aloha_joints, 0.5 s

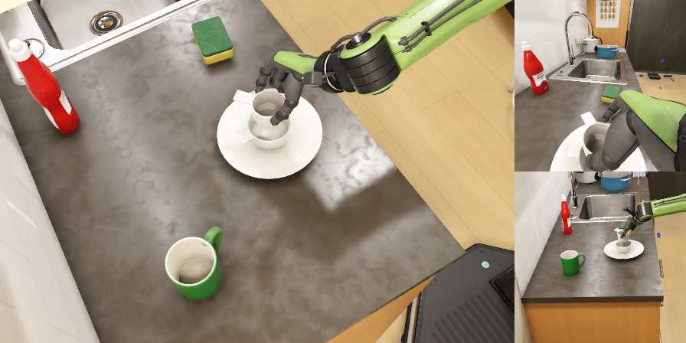R joints -12 48 95 -66 126, 432 -541 109, 53 -6 -85, -13 -99 -1, 36, tips 15 12 125, 15 81 126, 6 45 63, -10 42 56. Torso joints 936. Camera 674 -81 843, -19 -43 -88, -87 50 -5
[-0.212, 0.831, 1.662, -1.158, 2.201, 0.37, 0.015, 0.012, 0.125, 0.015, 0.081, 0.126, 0.006, 0.045, 0.063, -0.010, 0.042, 0.056, 0.936]

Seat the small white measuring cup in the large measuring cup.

[-0.228, 0.819, 1.606, -1.025, 2.133, 0.22, 0.015, 0.021, 0.124, 0.016, 0.072, 0.124, 0.006, 0.045, 0.063, -0.010, 0.042, 0.056, 0.936]
